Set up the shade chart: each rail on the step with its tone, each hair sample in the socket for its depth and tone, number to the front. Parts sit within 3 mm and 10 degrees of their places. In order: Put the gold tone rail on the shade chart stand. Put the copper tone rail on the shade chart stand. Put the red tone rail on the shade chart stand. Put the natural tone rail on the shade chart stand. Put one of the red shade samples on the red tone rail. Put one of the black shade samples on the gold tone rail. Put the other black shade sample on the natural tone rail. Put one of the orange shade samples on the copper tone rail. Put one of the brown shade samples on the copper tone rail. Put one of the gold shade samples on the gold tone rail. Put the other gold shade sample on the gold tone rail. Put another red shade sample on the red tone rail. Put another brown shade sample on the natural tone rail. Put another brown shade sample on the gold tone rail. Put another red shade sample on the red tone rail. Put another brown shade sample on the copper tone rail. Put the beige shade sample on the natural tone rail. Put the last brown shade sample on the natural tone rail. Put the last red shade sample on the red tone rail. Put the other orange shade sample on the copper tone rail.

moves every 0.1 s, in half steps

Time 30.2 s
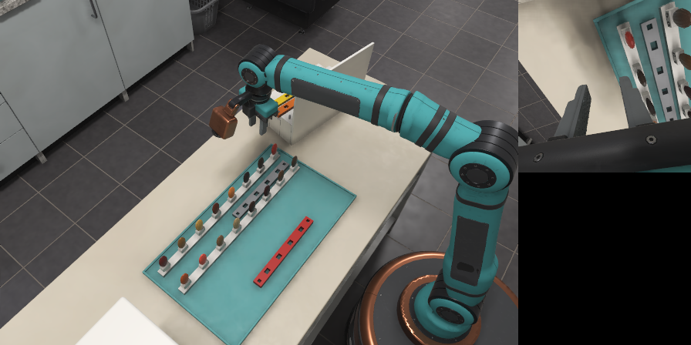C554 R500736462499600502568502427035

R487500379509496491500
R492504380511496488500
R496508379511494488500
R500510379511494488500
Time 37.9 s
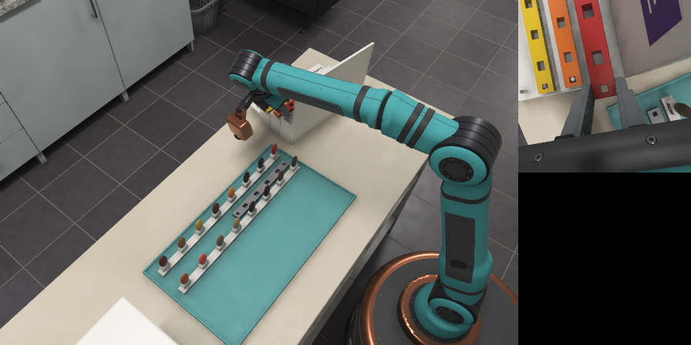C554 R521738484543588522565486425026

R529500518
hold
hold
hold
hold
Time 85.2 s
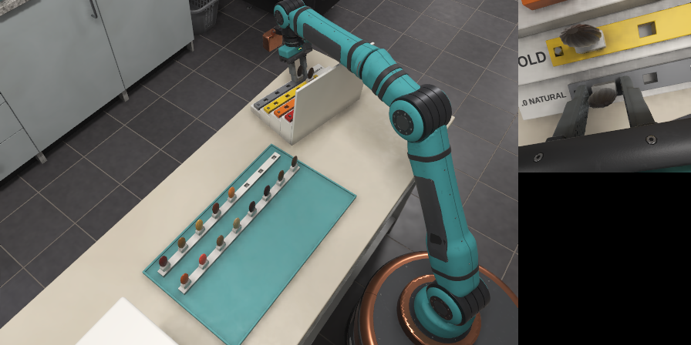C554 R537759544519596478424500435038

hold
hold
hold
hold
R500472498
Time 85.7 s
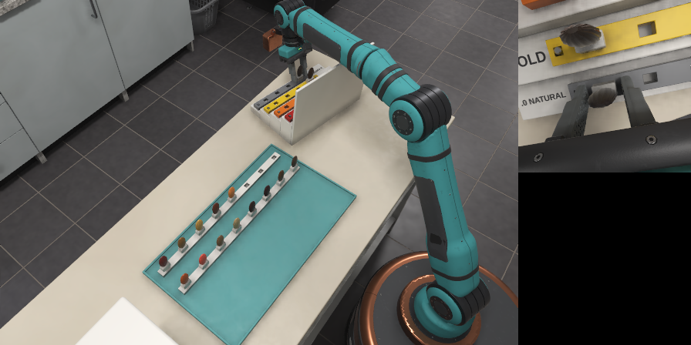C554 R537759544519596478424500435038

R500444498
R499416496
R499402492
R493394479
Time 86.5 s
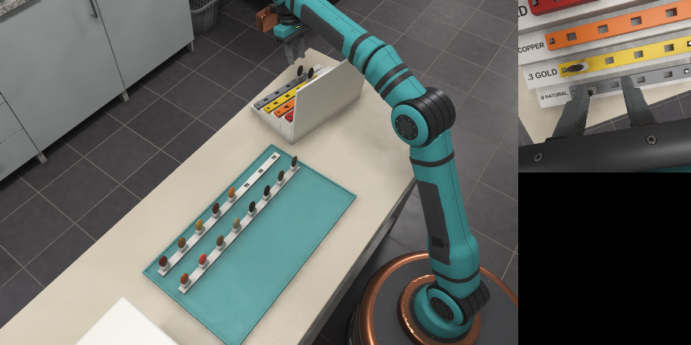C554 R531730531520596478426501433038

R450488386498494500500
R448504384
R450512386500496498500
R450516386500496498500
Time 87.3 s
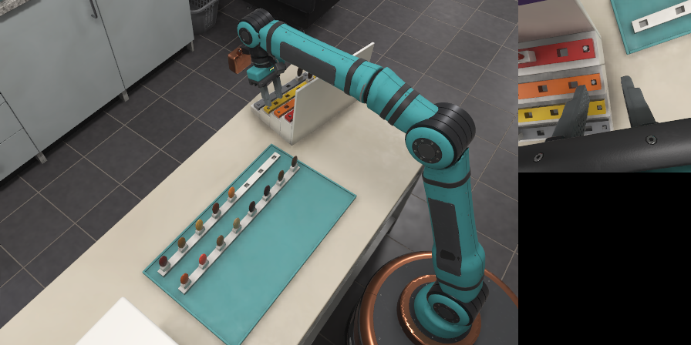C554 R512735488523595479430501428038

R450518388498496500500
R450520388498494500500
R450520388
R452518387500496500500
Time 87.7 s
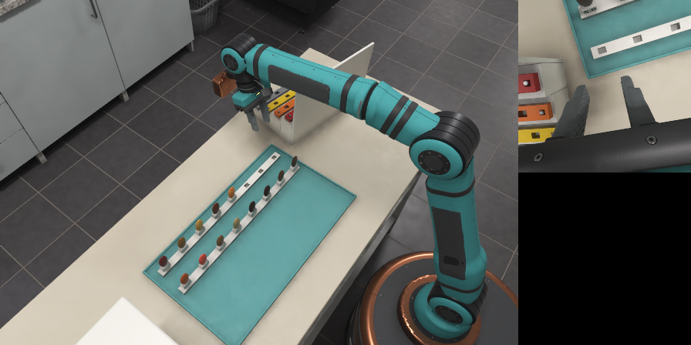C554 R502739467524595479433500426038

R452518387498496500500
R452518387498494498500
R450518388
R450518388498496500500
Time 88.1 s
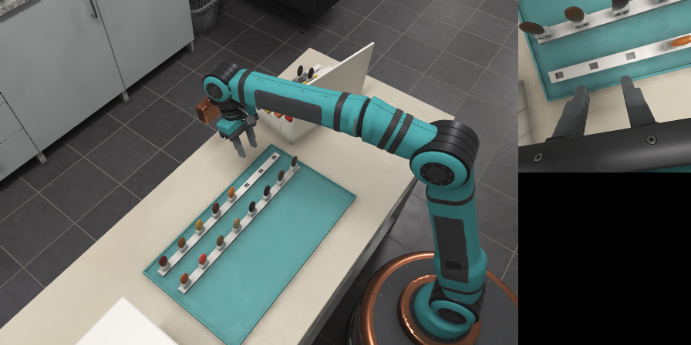C554 R493743446526594479435501424038

R453518389498496500500
R455516395498496500500
R459516405498496500500
R467512424
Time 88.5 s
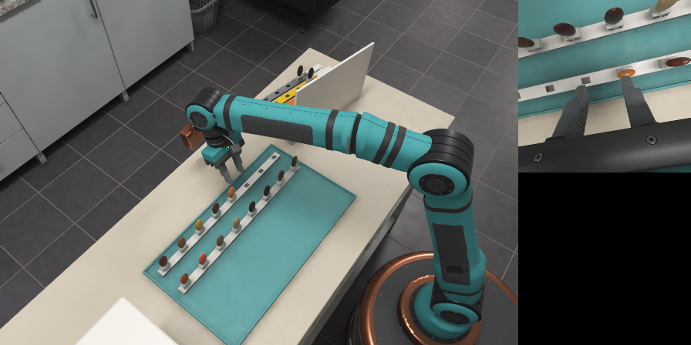C554 R484747427527594479438501422038

R479508446498498500500
R490502471
hold
R502498498
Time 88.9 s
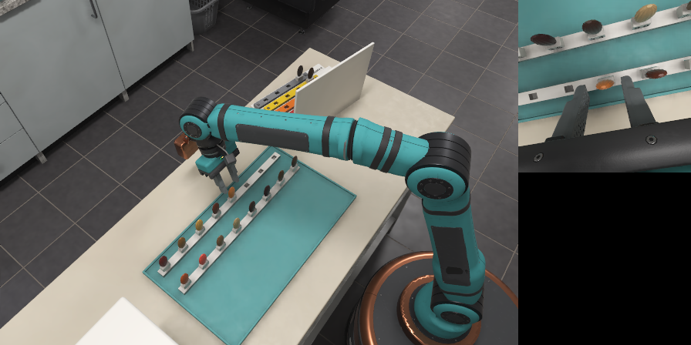C554 R482748421527594479438500421038

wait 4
R506496503
hold
hold
hold
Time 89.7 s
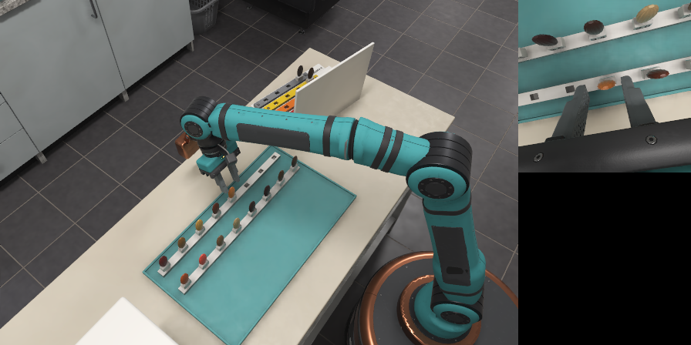C554 R483748422527594479438500421038

R502498500
hold
R502502500
R504522499
R504544499
R504560499
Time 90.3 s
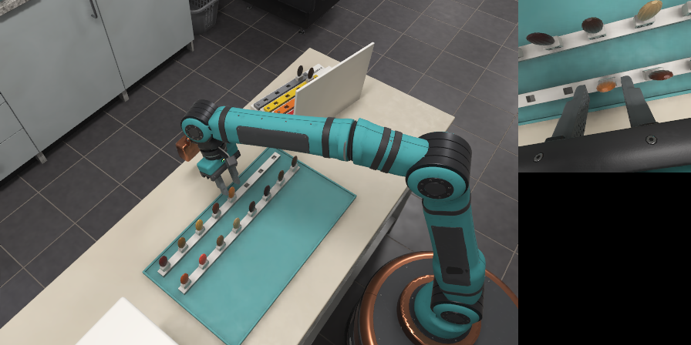C554 R483750422527594479438500421038

R502562500
R502552500
R502538500
R502520500
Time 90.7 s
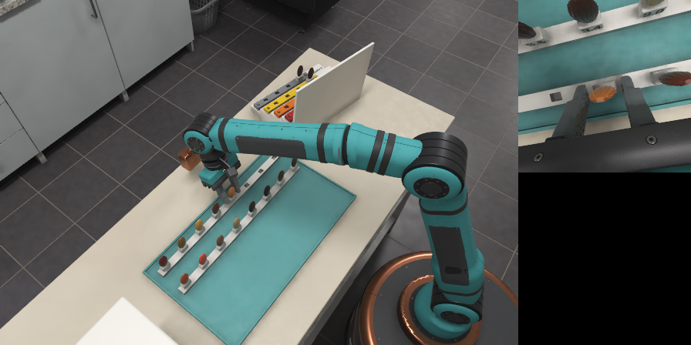C554 R483762422527594479438500422038

hold
hold
hold
R504496499502500502481
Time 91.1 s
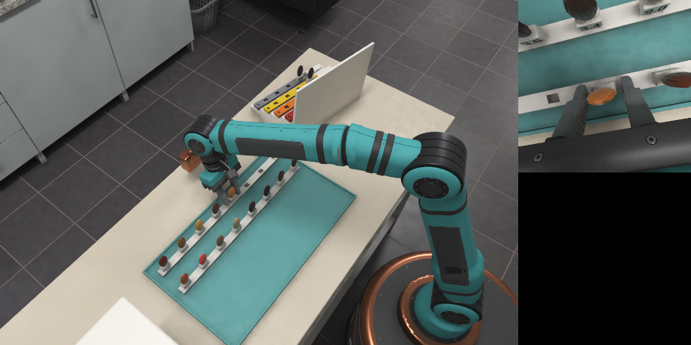C554 R483764422527594479438500421038

hold
hold
R502498500
R502498500500500500492
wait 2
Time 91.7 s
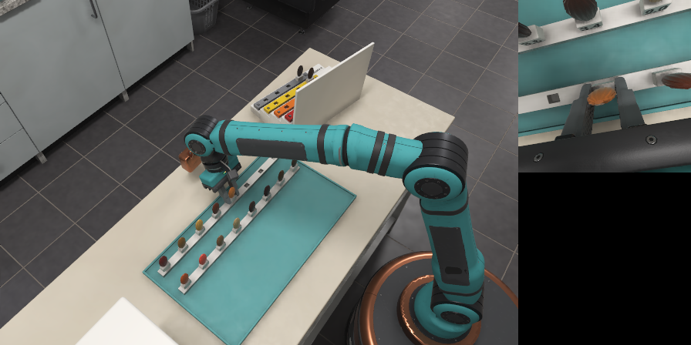C554 R483764422527594480438501421025

R502484500
R502472500
R502462500
R505462503
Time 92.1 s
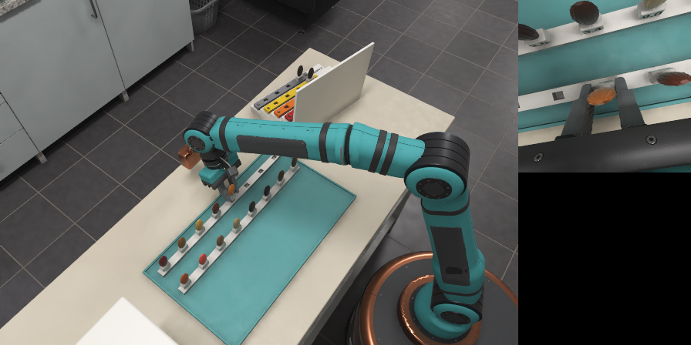C554 R483759422526594480438500421025

R511460519
R521458537498502500500
R533458562498504500500
R542460583500506500500
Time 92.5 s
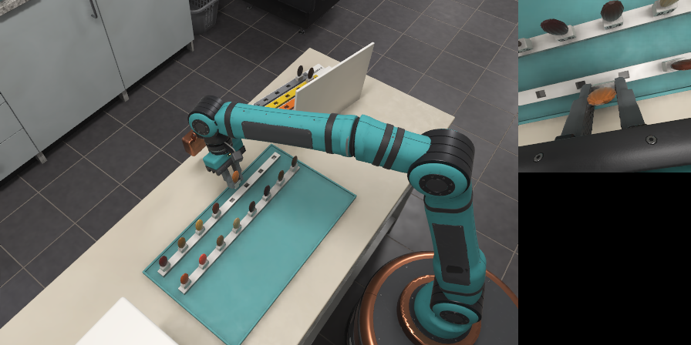C554 R487752430526594478437500423025

R548462596502506500500
R550464600502506500500
R552468602500506500500
R552470602500506500500
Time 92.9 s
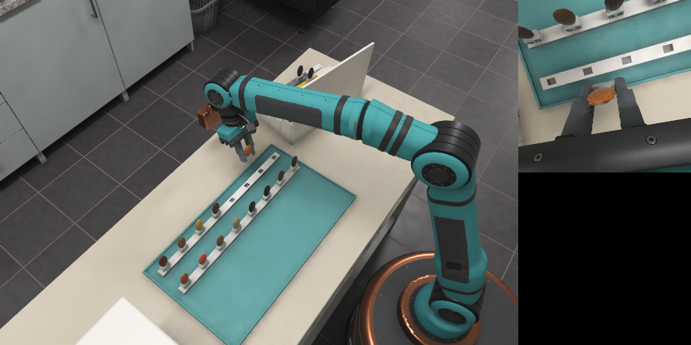C554 R495746449525594477434500425025

R553470604500506498500
R552472602502506500500
R550472602502506500500
R552472602502506500500
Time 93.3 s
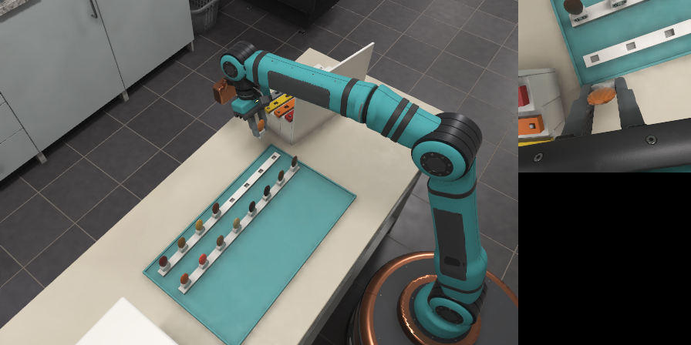C554 R504741468524594477430500428025

R553474604500506500500
R553476604500506500500
R554480602500508500500
R558486599502508500500
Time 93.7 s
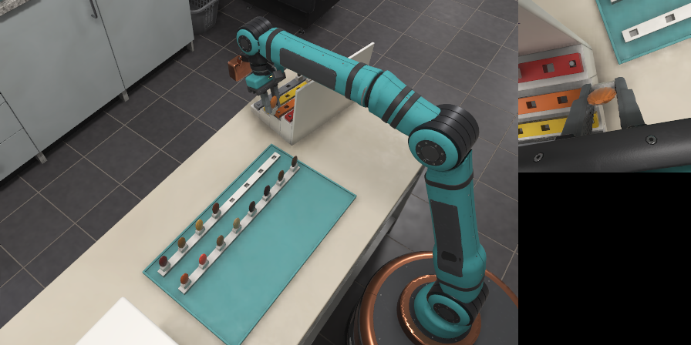C554 R514737488523594475427500432025

R559500589502506500500
R556514573502504500500
R544524544
R530528516500502500500
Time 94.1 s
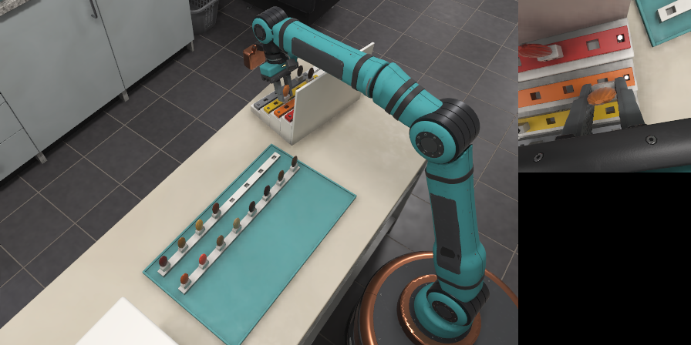C554 R523740500522594475425500434025

R516520500
R506508497
hold
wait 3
R499498496
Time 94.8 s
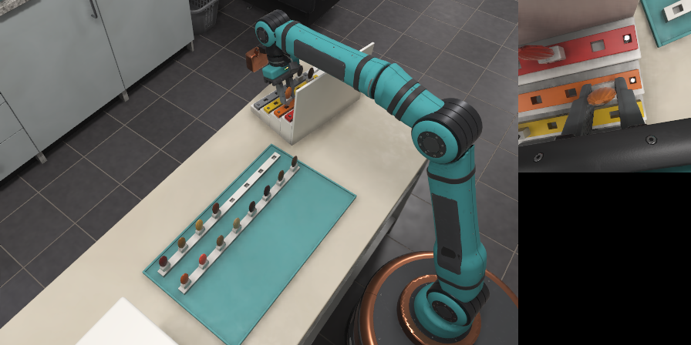C554 R524742500522594475425500434025

hold
hold
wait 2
R500500500
R500504502
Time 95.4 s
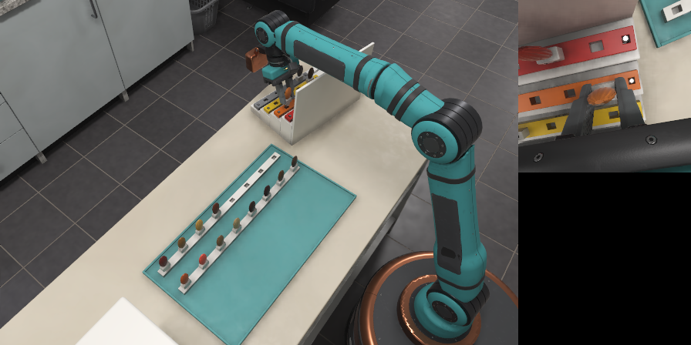C554 R524742500522594475425500434025

R500508502
R502510500
R502510498
R502510498
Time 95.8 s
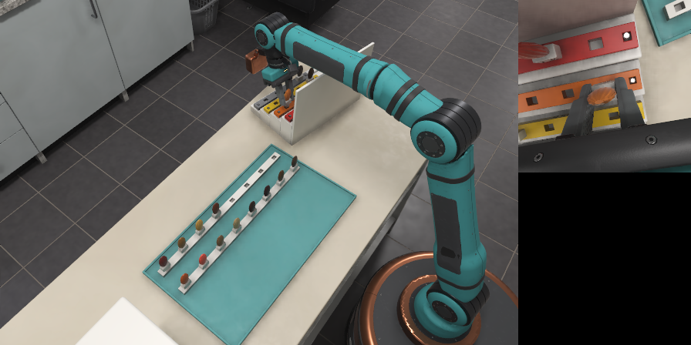C554 R524745500522594475425500434025

R500510500
R500510500
R500510500
R502510498
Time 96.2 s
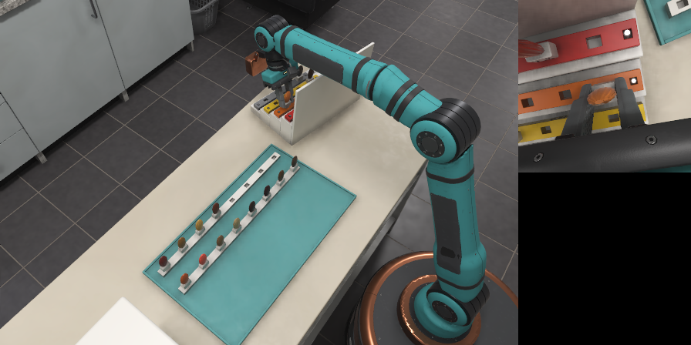C554 R524747500522594475425500434025

hold
hold
hold
R502498500500500500513
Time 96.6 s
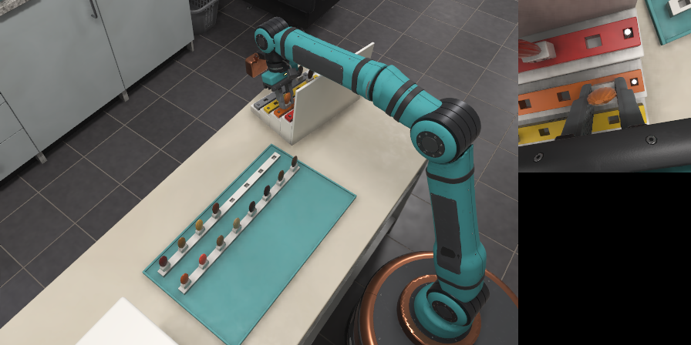C554 R524748500522594475425500434025

hold
hold
hold
hold
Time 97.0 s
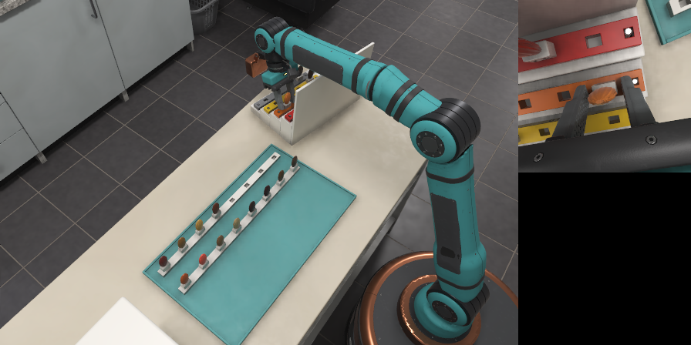C554 R524748500522594475425500434038

hold
hold
hold
hold
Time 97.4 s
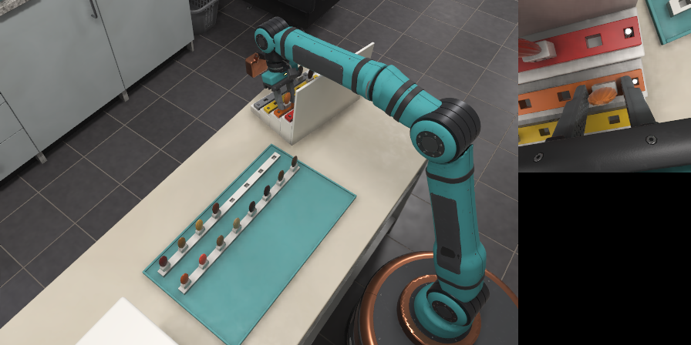C554 R524748500522594475425500434038

hold
hold
R500472498
R500446498
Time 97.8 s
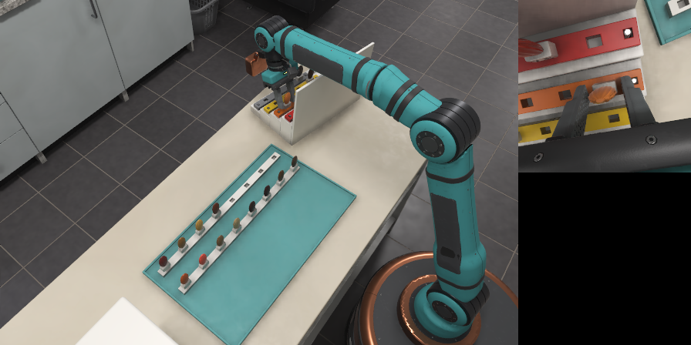C554 R524746500522594475425500434038

R502418498
R499406496
R492398483
R481400464500498500500
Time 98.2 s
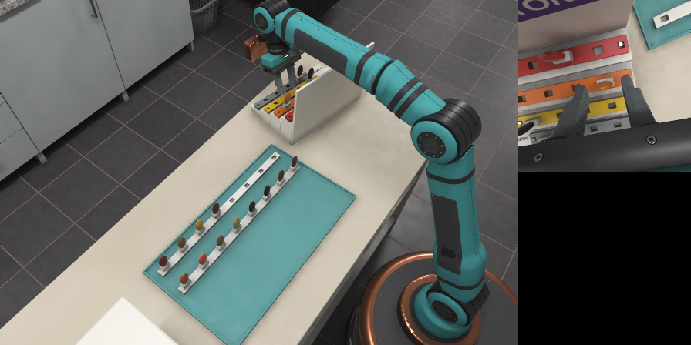C554 R523729498522594475425500434038

R465422436500496500500
R454452413500494500500
R444486399500494498500
R443506395500494498500
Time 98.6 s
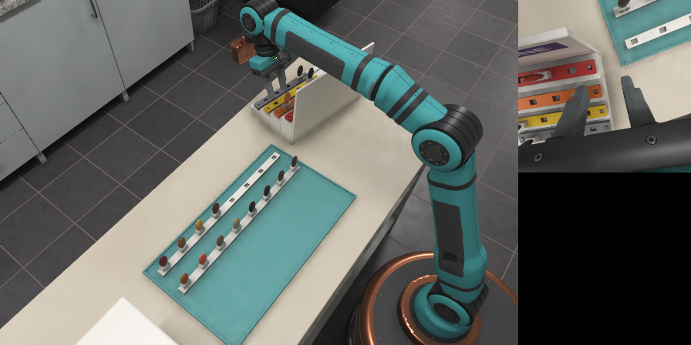C554 R514721483523594476427501431038

R443522395500494500500
R443530397
R444534399498494500500
R444534401498494500500
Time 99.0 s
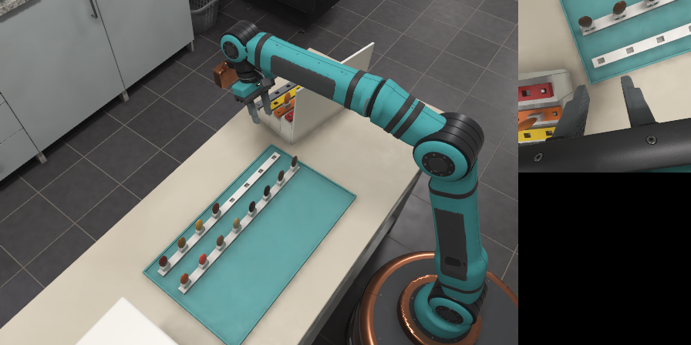C554 R503727463525594477430501428038

R444534399498494500500
R446534398500496502500
R446536398500494502500
R446534400
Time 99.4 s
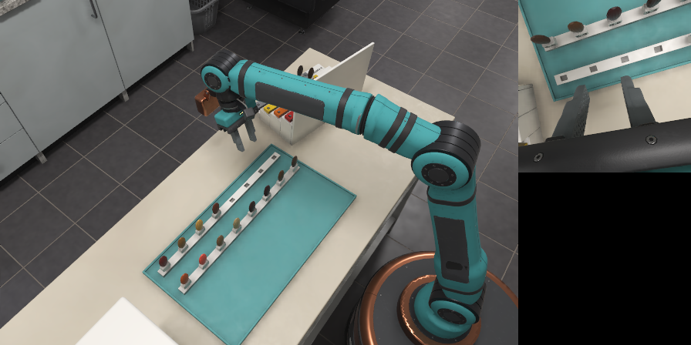C554 R492734444525594478433501426038

R444536401498494500500
R444534401498494500500
R444536401498494500500
R446534400500496500500
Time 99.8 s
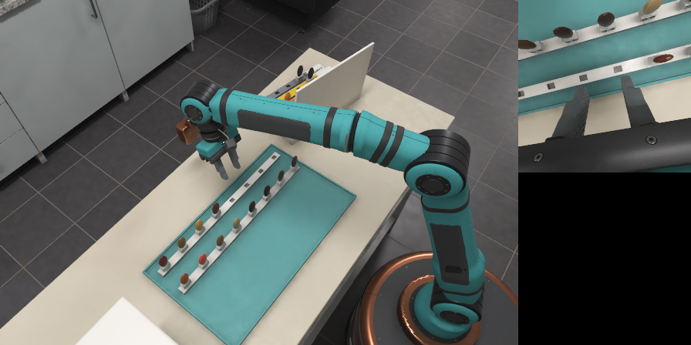C554 R482741426527594479436501423038

R449534406500496500500
R454530415500496502500
R465522434498496502500
R477514453
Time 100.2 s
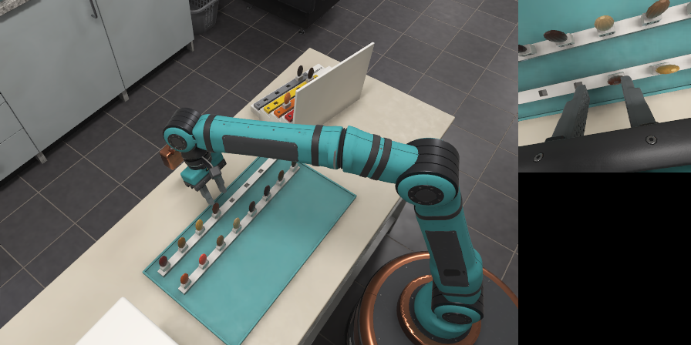C554 R473747411527594480438501422038

R489506475
R496500488
R502498498500500500500
hold
hold
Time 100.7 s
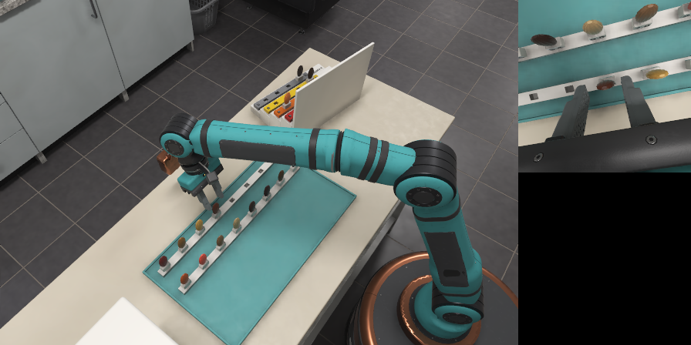C554 R472748408527594479438501421038

hold
hold
R505496503
hold
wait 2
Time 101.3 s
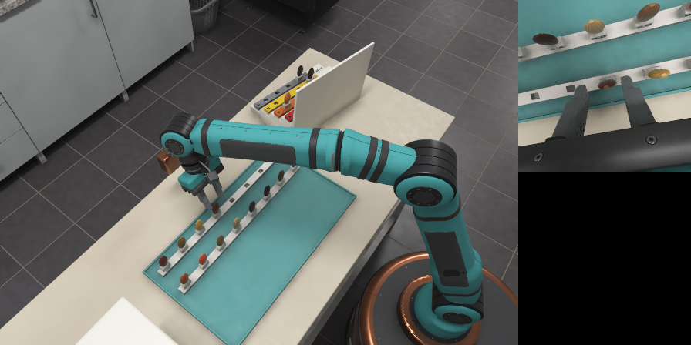C554 R472748409527594479438501421038

R504520497
R504544497
R504562497
R502562500
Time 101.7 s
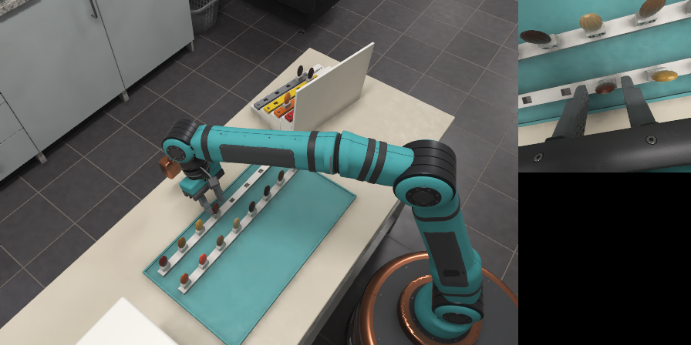C554 R472753409527594479438501421038

R502552500
R504538499
R502520500
hold
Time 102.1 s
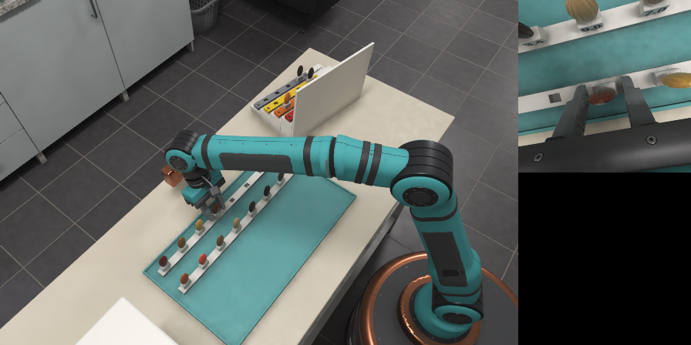C554 R473763408527594479438501421038

hold
R504496499500500500481
hold
hold
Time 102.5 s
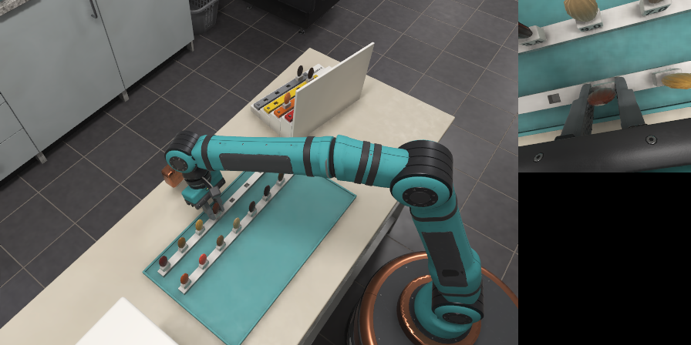C554 R473763408527594479438501421025

hold
R502496500500500502492
hold
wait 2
R502484500
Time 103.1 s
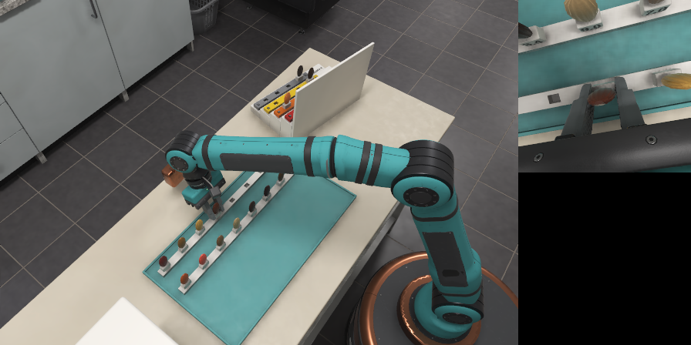C554 R473763408527594479438500421025

R502472502
R502462502
R507460505
R517456520
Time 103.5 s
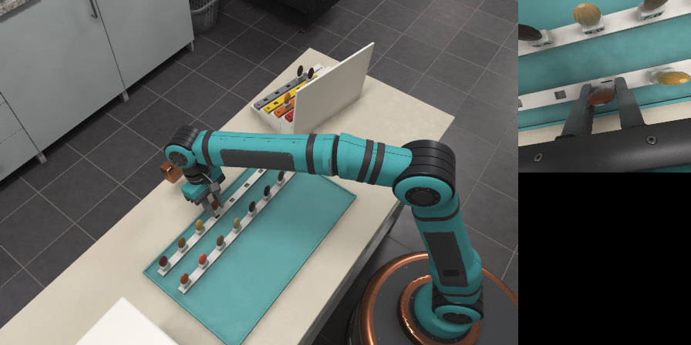C554 R473758409527594480438500421025

R530452540
R545450564498504498500
R556452581
R565454592500504500500
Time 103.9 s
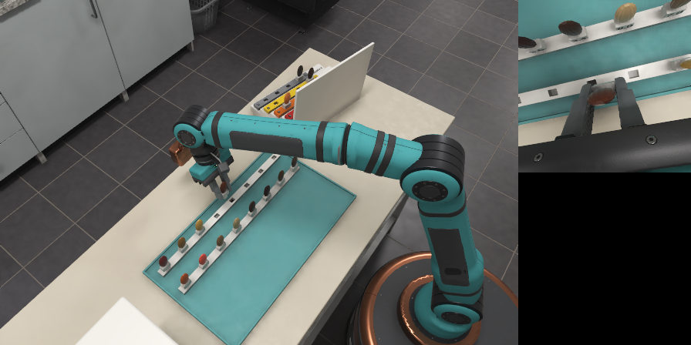C554 R479749419527594478437500423025

R568456596502504500500
R570460597502504500500
R568464598500504500500
R568462598500506500500
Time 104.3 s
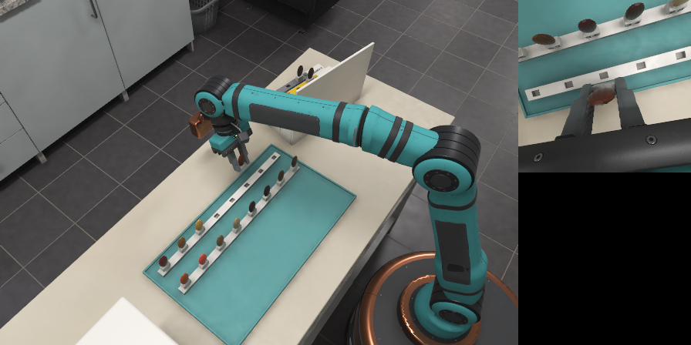C554 R492742438526594478435500424025

R568462598
R568462598502504500500
R568464598502504500500
R570462597502504500500
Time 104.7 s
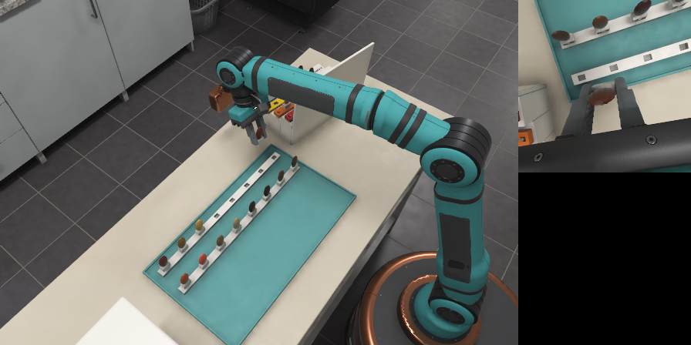C554 R504736456525594477432500427025

R568462598500504500500
R568462598500504500500
R568464598500506500500
R570464597
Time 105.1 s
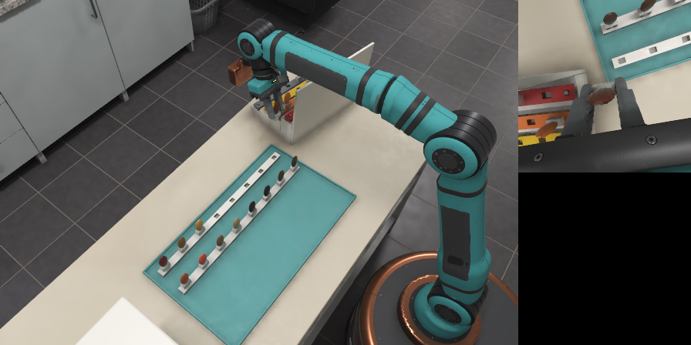C554 R514730472524594476430499429025

R568464598502504498500
R568466598502504498500
R568470598502506500500
R570480599
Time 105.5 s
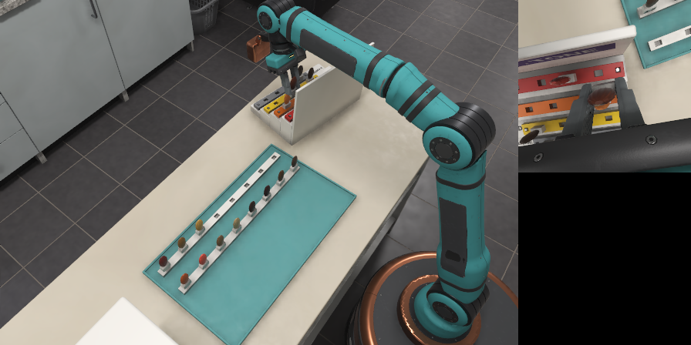C554 R528723493523594475427500431025

R570494599500504500500
R565522594500504498500
R558550585500504498500
R543572561
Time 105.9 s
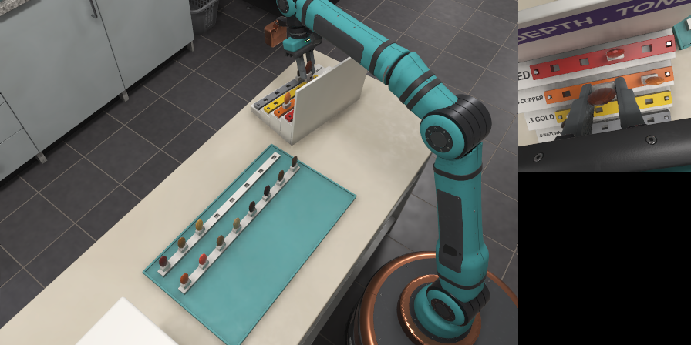C554 R540726511522594474425500434025

R528582539502502500500
R515574518
R507554507
R502528500
